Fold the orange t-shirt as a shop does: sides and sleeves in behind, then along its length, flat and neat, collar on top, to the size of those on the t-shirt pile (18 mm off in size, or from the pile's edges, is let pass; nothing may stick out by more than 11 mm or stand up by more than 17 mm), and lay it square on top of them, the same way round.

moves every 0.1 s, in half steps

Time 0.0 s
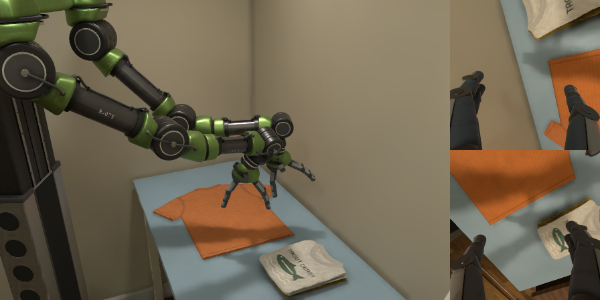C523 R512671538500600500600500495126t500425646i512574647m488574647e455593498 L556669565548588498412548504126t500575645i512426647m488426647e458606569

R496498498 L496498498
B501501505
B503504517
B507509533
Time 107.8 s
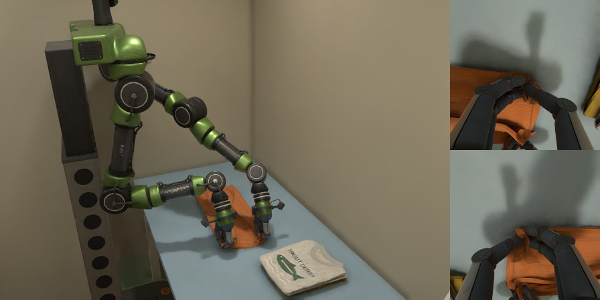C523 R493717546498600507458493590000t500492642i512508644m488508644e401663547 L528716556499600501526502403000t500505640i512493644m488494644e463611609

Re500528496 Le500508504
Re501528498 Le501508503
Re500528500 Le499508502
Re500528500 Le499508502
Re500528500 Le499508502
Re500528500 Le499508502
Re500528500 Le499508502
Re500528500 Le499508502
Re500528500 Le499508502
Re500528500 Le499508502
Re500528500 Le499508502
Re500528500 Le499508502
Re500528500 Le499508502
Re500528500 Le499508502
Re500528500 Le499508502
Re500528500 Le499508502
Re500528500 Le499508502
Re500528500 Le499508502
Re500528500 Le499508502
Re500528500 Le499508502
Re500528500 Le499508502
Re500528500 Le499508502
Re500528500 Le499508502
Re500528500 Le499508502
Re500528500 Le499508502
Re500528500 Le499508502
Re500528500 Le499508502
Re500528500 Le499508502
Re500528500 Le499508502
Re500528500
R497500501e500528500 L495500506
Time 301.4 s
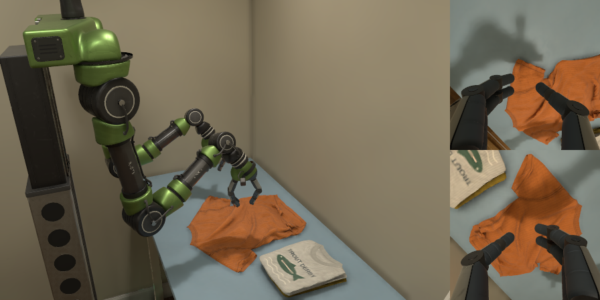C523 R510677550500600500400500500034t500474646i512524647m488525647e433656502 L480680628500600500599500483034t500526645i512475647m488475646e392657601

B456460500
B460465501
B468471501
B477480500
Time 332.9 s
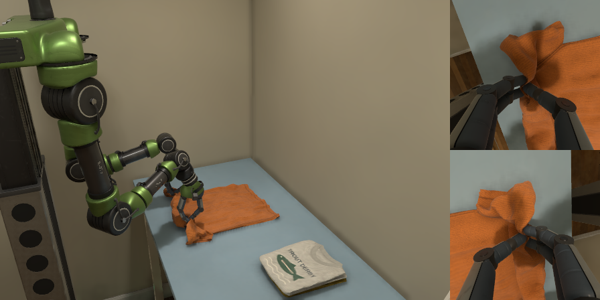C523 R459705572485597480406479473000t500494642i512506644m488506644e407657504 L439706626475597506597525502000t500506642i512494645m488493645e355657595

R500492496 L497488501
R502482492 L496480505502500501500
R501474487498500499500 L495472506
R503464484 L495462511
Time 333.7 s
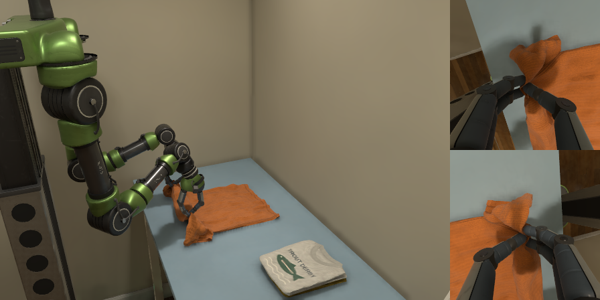C523 R460696568485596478406479473000t500494642i512506644m488506644e408657504 L438696630474596508597525503000t500506642i512494645m488493645e357657595

R505458485497500501500 L495458511501500503500
R506464487497500501500 L496464509501500503500
R505470489 L497470507
R503478493497500501500 L497476505501500503500
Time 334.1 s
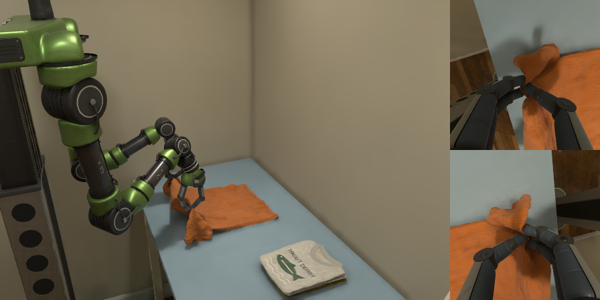C523 R461690567484596477406478473000t500494642i512506644m488506644e409656505 L437690631473596508596527503000t500506642i512494645m488493645e359657596

R503482495 L498482504
R502490496498500504500 L501490503
R503496499 L502496501499498502500
R506504505 L509504500498498504500
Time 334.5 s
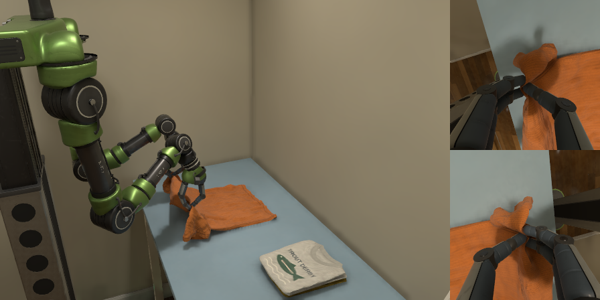C523 R462687566483596476406477474000t500494642i512506644m488506644e409656506 L438687632472596508596528503000t500506642i512494645m488493645e361657596

R511510510501502503500 L514508498
R515514516500502504500 L523514498497500503500
R519518520 L529520496
R521522521503500503500 L530522496495500502500
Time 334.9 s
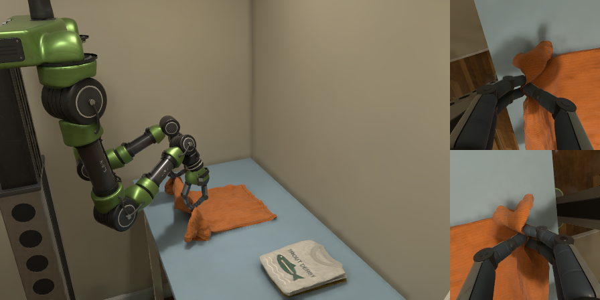C523 R464690568481595476407475474000t500494642i512506644m488506644e412656509 L441689632470595506595530503000t500506642i512494645m488493645e364657598

R523524522503500503500 L532524497
R521524521 L530524496496500500500
R520524518504500502500 L529524498
R519524516504500502500 L527524499496500498500
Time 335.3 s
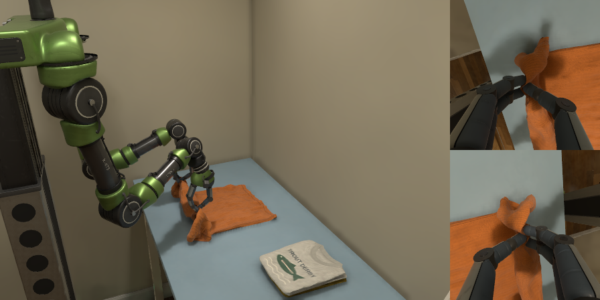C523 R468694572479595477407473474000t500494642i512506644m488506644e414655512 L447694632469595504595531503000t500506642i512494645m488493645e369657599

R519524516 L525524498
R521524516504500502500 L527524499496500498500
R519526516504500500500 L526526501
R518528513504500500500 L523526502497500497500
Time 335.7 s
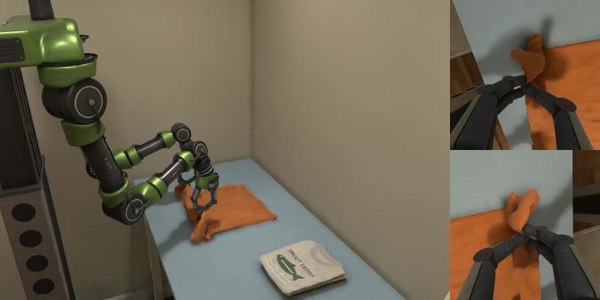C523 R472698575478595479408473473000t500494642i512506644m488506644e417654514 L451698632470595502595530502000t500506642i512494645m488493645e372657601

R517528510504500500500 L521526503497500497500
R516526508 L517526501
R515526505504500500500 L514526502497500497500
R512526503504500500500 L512528503
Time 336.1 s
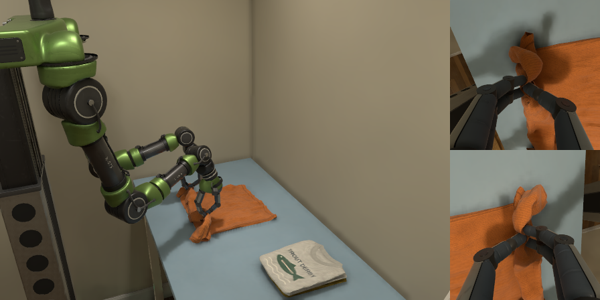C523 R475703577478596481408473473000t500494642i512506644m488506644e418653515 L455703632471596500596529502000t500506642i512494645m488493645e374657601

R510528502505500498500 L510526502497500497500
R507526503505500498500 L507526503498500495500
R506524501505500498500 L505524503498500495500
R504520500505500498500 L504520502498500495500
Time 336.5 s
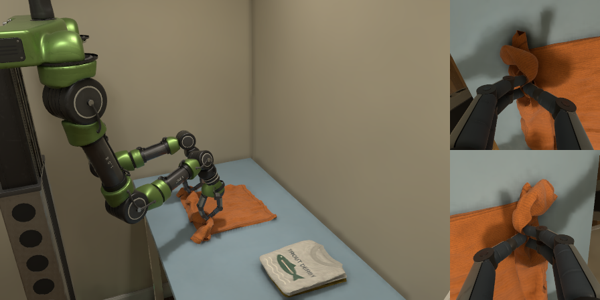C523 R477708578478596484407474472000t500494642i512506644m488506644e418653515 L457708633473596499596527501000t500506642i512494645m488493645e374657602

R503516499503500497500 L503516499
R500512500503500497500 L501510498
L500506500501500498500
hold
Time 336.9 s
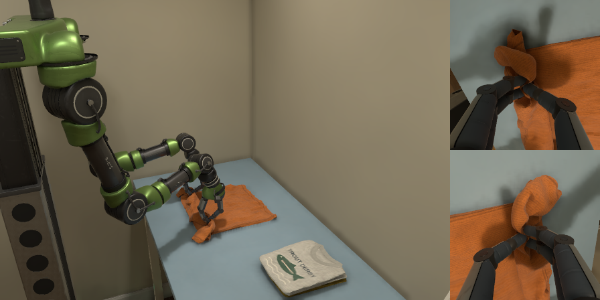C523 R477710578479597485407476472000t500494642i512506644m488506644e418654514 L457710633474597498597526501000t500506642i512494645m488493645e374657602

R499500497
hold
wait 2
R497498497 L496500498
R494498493 L492500498
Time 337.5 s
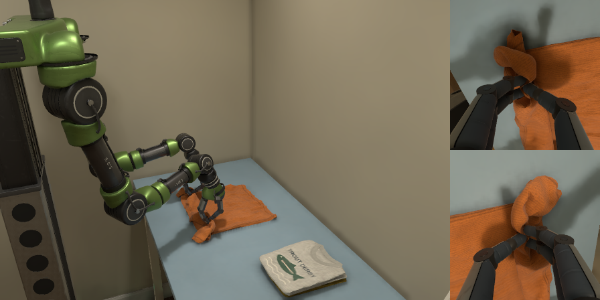C523 R477711578480597486407476472000t500494642i512506644m488506644e418654514 L457711633475597499597525501000t500506642i512494645m488493645e374657602

R490500489 L485500500
R486500483 L477500502
R481500478 L470502504
R479502473 L467502505
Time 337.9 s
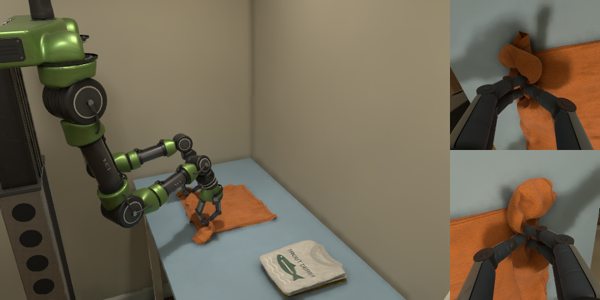C523 R475711575480597486407476472000t500494642i512506644m488506644e416655511 L453711634475597498597525501000t500506642i512494645m488493645e371657601

R477502474 L466502502
R475502473 L464502501
R474502475 L463502498
R472502476 L464502497498500499500
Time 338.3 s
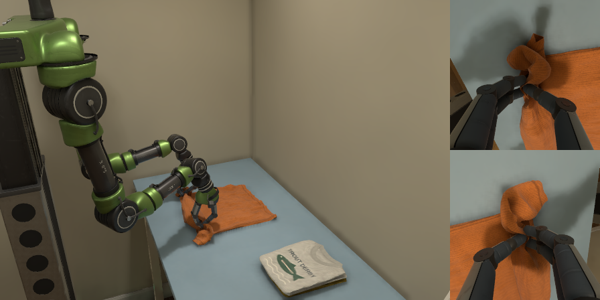C523 R471711571480597486407476472000t500494642i512506644m488506644e412656507 L447711634475597498597525501000t500506642i512494645m488493645e367657599

R470502479 L465502495
R469502481 L466502493
R469502481 L465502490499500497500
R469504481503500499500 L465502490
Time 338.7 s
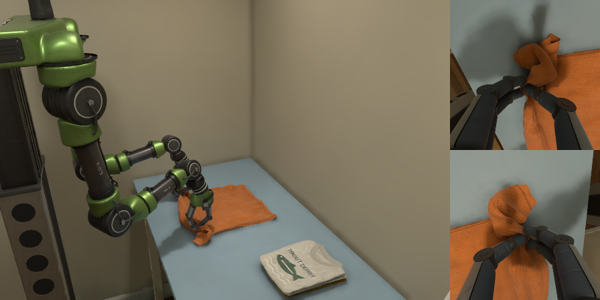C523 R467712568480597486407476472000t500494642i512506644m488506644e408657503 L443712633476597498597524501000t500506642i512494645m488493645e361657597

R466504482503500497500 L465502490500500496500
R466502482504498495500 L465502490501500494500
R468502483504498495500 L465502490499500493500
R468504483505500494500 L466504489499500493500
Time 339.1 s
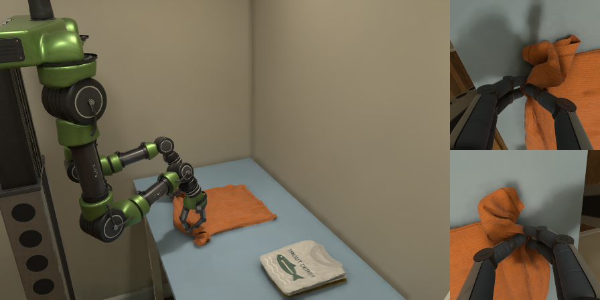C523 R461712565482598488407480470000t500494642i512506644m488506644e404657497 L436712632479598497598521501000t500506642i512494645m488493645e355657593

R471504487507500494500 L469504490500502491500
R471504487507500494500 L470504488502502492500
R473504487508500493500 L470506488501500489500
R473506487508500488500 L472506489501500487500
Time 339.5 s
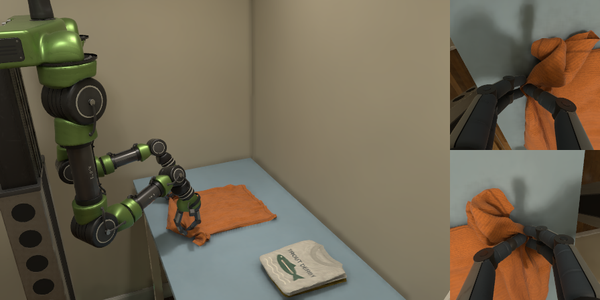C523 R456713564486599492406485470000t500494642i512506644m488506644e400657491 L431714630485599497599515500000t500506642i512494645m488493645e349656589

R473508487509500486500 L472508489503500484500
R475508488509500485500 L474506490504500482500
R478506490509500485500 L477506492504500482500
R480506491509500486500 L481506493503500484500
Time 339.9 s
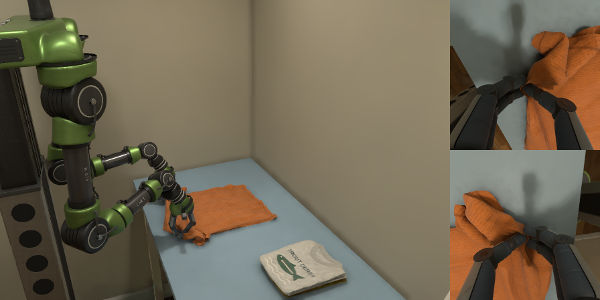C523 R452715562495600497405495469000t500494642i512506644m488506644e396657484 L427715629495600499600505500000t500506642i512494645m488493645e341653583

R485504493507500490500 L486504496503500488500
R491504496506500492500 L490504498502500492500
hold
L496500498
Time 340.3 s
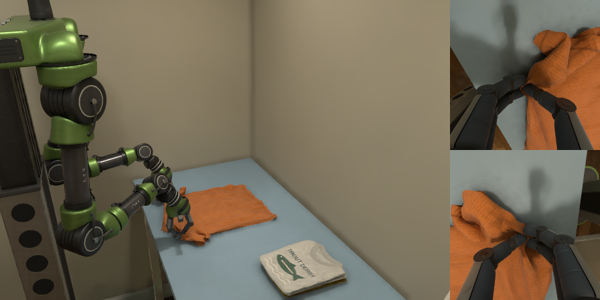C523 R451715561500600500405500469000t500494642i512506644m488506644e394656480 L426715628500600500600500500000t500506642i512494645m488493645e338652580

L498500499
hold
hold
R498502499 L498502499501500498500
R498504499
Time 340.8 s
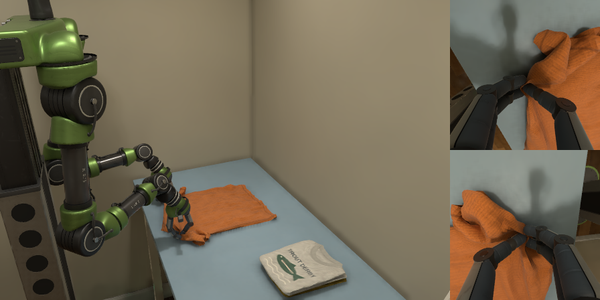C523 R451715562500600500405500469000t500494642i512506644m488506644e394656480 L426716628500600500600500500000t500506642i512494645m488493645e338652580

R498506499 L498504499
L498504499
R499504497
Rt500517490i500486493m500485493 Lt500482490i500515492m500515492
Rt500514493i500489495m500488495 L498502499t500487494i500512495m500512495
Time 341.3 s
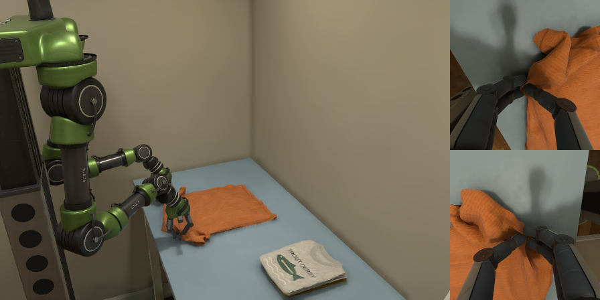C523 R451716561500600500405500469000t500494642i512506644m488506644e394656480 L426716628501600500600499500000t500506642i512494645m488493645e338652579

R496502498t500513494i500490496m500489496 Lt500488495i500510496m500510496
R495502497t500508496i500493497m500493497 L496502500t500493497i500507497m500507497
R493502497t500498501i500502501m500502501 L496500500t500503501i500498500m500498500
R493502497t500491503i500508502m500508502 L496500500t500510503i500492501m500493501
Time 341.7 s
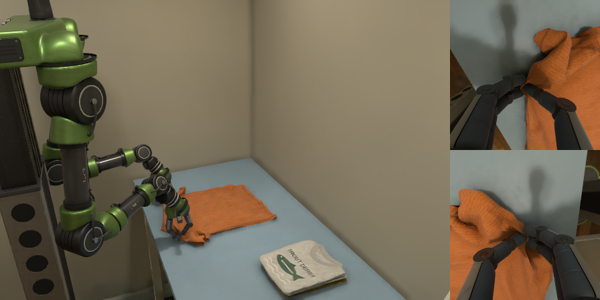C523 R450716561500600500405500469000t500492643i512507645m488507645e394656479 L426716628501600500600499500000t500507643i512492645m488492645e337651579

R493502497t500490503i500510502m500510502 Lt500510503i500491501m500492501
R491500496t500486503i500512502m500514502 Lt500515503i500488501m500488501
R491500496t500487502i500507501m500511501 Lt500514503i500493501m500492501
Rt500488502i500504500m500505500 Lt500513502m500496500
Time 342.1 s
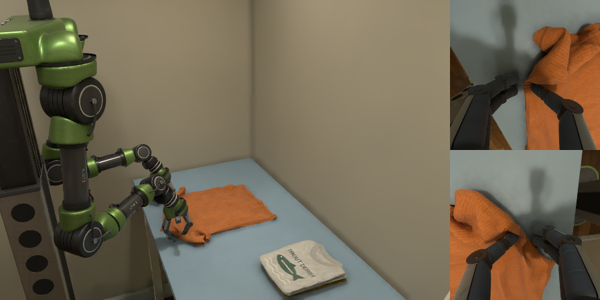C523 R449716561500600500405500469023t500479645i512518647m488520647e394656478 L425716628501600500600499500021t500519645i512482647m488481647e337651579

R496502498m500500499 Li500499500
Rm500498500 Lt500507501
hold
Rt500499500 Lt500503501
Lt500502501
R500500500t500496500i500504500m500504500 Lt500506501i500496500m500496501
R500498500 L500500500t500506501
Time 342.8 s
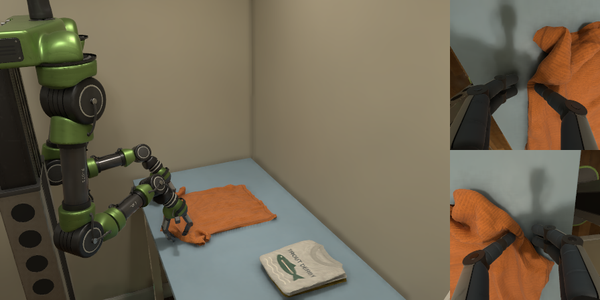C523 R448716561500600500405500469027t500476646i512520647m488519647e394656478 L425716628501600500600499500027t500524646i512481647m488481646e337651579

R500494500 L500496500
R500486500 L500490500m500498500
R502478501500502500500 L500482500501502503500t500502500
R502472501t500503500 L502472501t500499500
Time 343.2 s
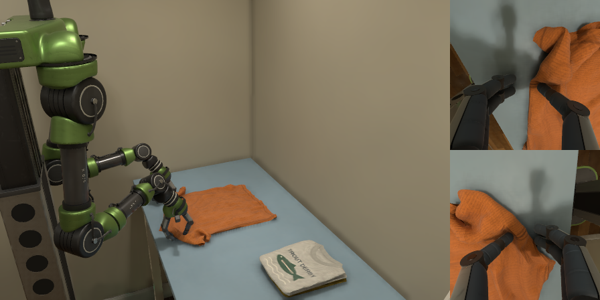C523 R448714561500600500405500469034t500472646i512523647m488523647e394656478 L425715628500600500600500500035t500529646i512477647m488477647e337651579

R504468500500504500500 L504466502t500496499
R504464500500504500500t500503500 L506464501500504500500t500495499
R507462499500506500500t500502500 L508462502500504500500
R507462499500506500500 L510464502499504502500
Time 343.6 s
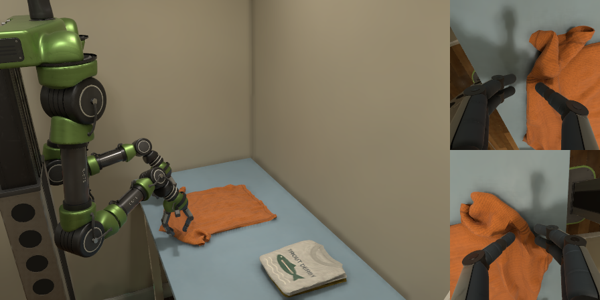C523 R449708561500600500404500472030t500475646i512523647m488523647e394656479 L426709629500600500600500498031t500525645i512477647m488477647e338652580

R510464498499508502500 L513464506499504502500
R518464495500508500500 L515466507500504500500
R527464490498508499500 L521464507500504500500
R537464486498510499500 L526464510500506500500
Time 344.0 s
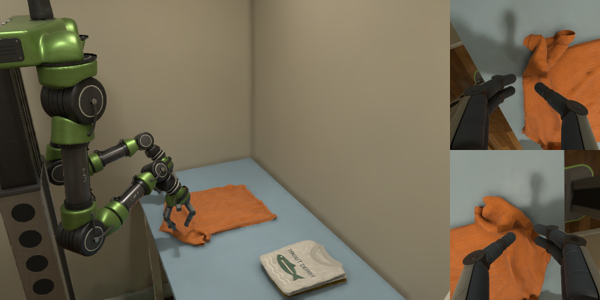C523 R452702560500600500403500476030t500476646i512523647m488523647e394656480 L429703630500600500600501496030t500524645i512477647m488477647e341653582

R547466480500512500500 L534466513
R556468473500512500500 L539466516500506500500
R568468468500512500500 L546466519500506500500
R577466463500514500500 L552466520500506500500
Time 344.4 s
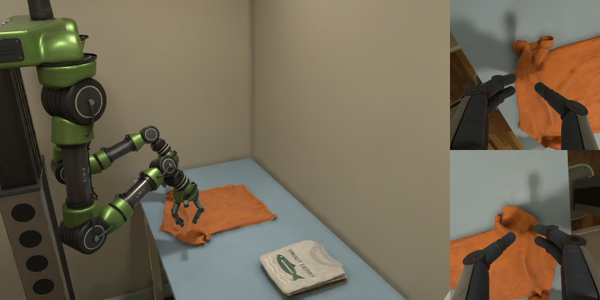C523 R461697556499600500402499483030t500476646i512523647m488523647e394657484 L435697632499600500600501492030t500524645i512477647m488477647e347655587

R586466458500514500500 L558468522500506500500
R594468453498516499500 L563468525500506500500
R602468450498516499500 L569468527500506500500
R609468445498518499500 L572468529500506500500
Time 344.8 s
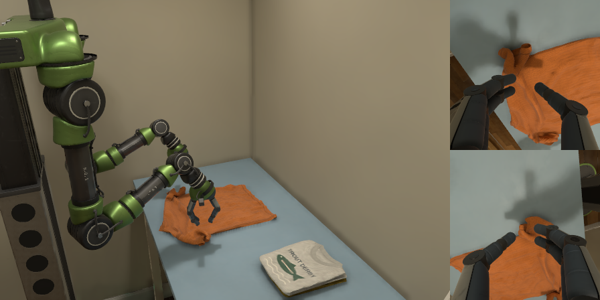C523 R477691548499600500400499492030t500476646i512523647m488523647e398657491 L446692636499600500599501489030t500524645i512477647m488477647e358657594

R615470443499518497500 L574468530500506500500
R615470441499518497500 L574470530501506498500
R607474446501516498500 L571472528501506498500
R593478452501514498500 L562478524501506498500
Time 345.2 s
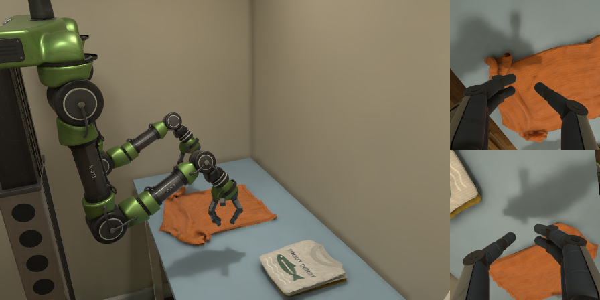C523 R496687539499600500400499502030t500476646i512523647m488523647e408657498 L459687642499600500599501485030t500524645i512477647m488477647e371657602

R572484463498512499500 L546482519
R550488473498508499500 L532488512500504500500
R530490483498506499500 L516492508
L507496503
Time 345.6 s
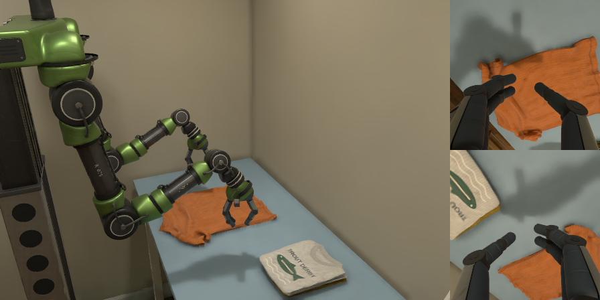C523 R507684533499600500400499508030t500476646i512523647m488523647e415656500 L466685644499600500598501483030t500524645i512477647m488477647e378656606

hold
hold
hold
B497502500
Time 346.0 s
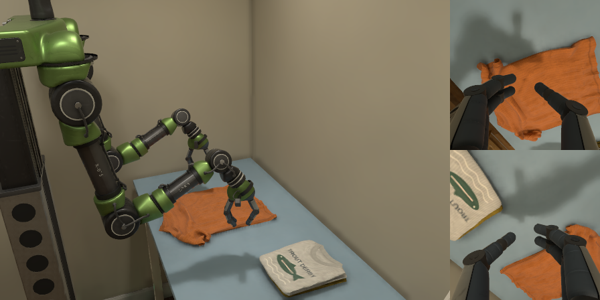C523 R507684533499600499400499508030t500476646i512523647m488523647e416656501 L466685644499600500598501483030t500524645i512477647m488477647e378656606

B488509500
B476518500
B465527501
B457533501
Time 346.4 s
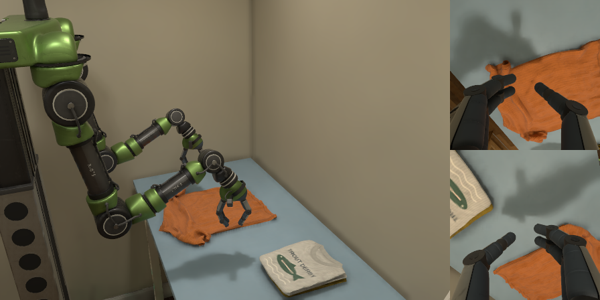C523 R498685536499600500400499508030t500476646i512523647m488523647e405656504 L457685647499600501598502483030t500524645i512477647m488477647e368656609

B453535501
B454535501
L505500498 B459531501
L508500497500500500500 B468524501
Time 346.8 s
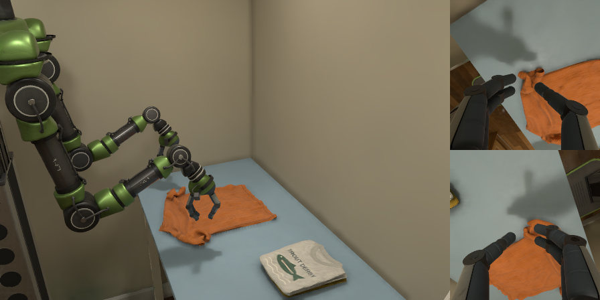C523 R473684544500600499400500508030t500476646i512523647m488523647e382656511 L431684656500600500599501483030t500524645i512477647m488477647e345656617

B479515500
B491507500
hold
hold
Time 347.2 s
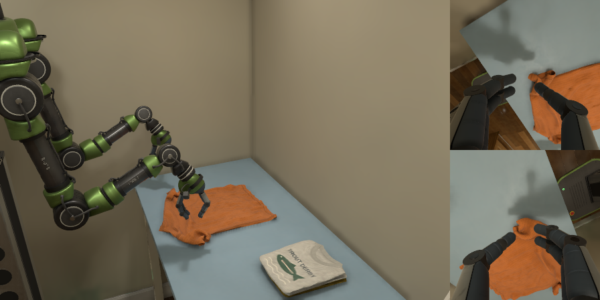C523 R467684546500600499400500508030t500476646i512523647m488523647e376656513 L425684657500600500599500483030t500524645i512477647m488477647e338656619

hold
hold
hold
hold
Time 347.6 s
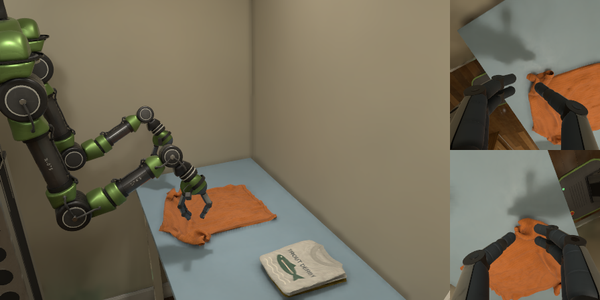C523 R468684546499600499400499508030t500476646i512523647m488523647e376656513 L426684657500600500599501483030t500524645i512477647m488477647e338656618

hold
hold
hold
hold
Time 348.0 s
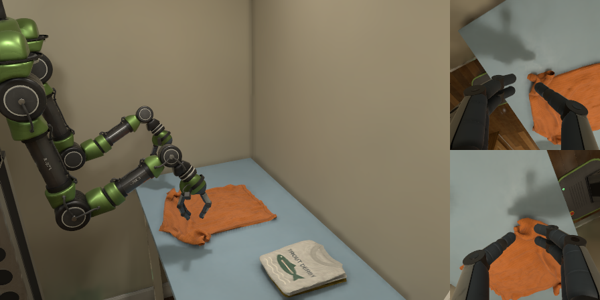C523 R467684546499600499400499508030t500476646i512523647m488523647e376656513 L426685657499600500599501483030t500524645i512477647m488477647e338656619

hold
hold
R497506501500498500500 L500506496500496500500
R501516503503496499500t500498500i500502500m500502500 L503516493500492500500
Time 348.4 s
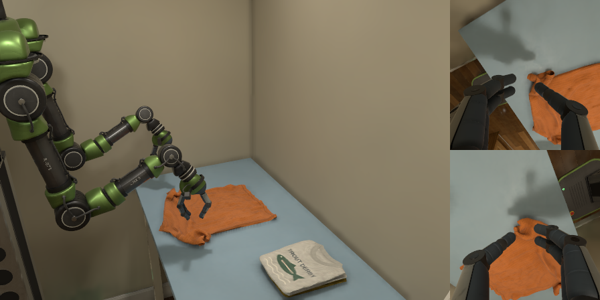C523 R467684546499600499400500508030t500476646i512523647m488523647e376656513 L426685657500600500599501483030t500524645i512477647m488477647e338656618

R502532505503492499500 L508532484500486500500
R505546509501488498500t500497500i500503500m500503500 L510546478500480500500
R504558511500484500500 L513558473501474498500
R504562511500484500500t500498500i500502500m500502500 L513562471501472498500t500501500i500499500m500499500
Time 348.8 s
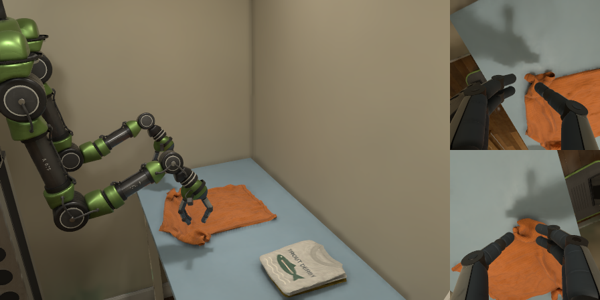C523 R468691548500600500400500502035t500473646i512525647m488526647e375656512 L428692654499600500600501494030t500524645i512477647m488477647e336656616

R504562511500484500500 L513562473501474498500
R504560511501486498500i500501500 L512560475499478497500
R502554510501488498500 L509556480501482498500
R501550507 L508552484501486498500
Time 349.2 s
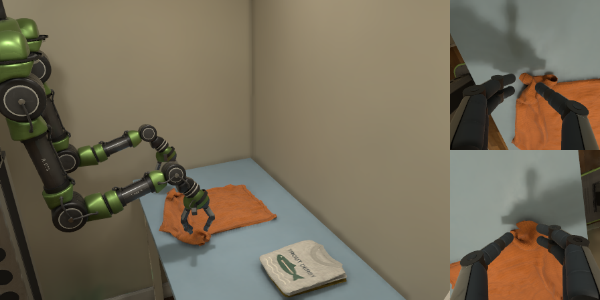C523 R469702549500600500400500493037t500472646i512527647m488527647e374656512 L430702650500600500600500508032t500525645i512476647m488476647e334657614

R500546504 L503546488500490500500
R500544504500498500500 L502544492500494500500
R498538504 L501540494500496500500
R498534504 L500536496
